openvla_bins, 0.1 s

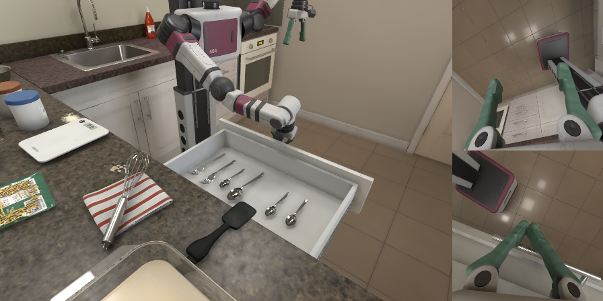R 215 -17 1033, 4 60 80, 84 41 -35, 0. L 302 -488 1145, -1 82 57, -76 36 -54, 100. Camera 1368, 0 -82 -57

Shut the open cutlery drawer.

118 135 118 123 130 125 0 128 128 128 128 128 128 255
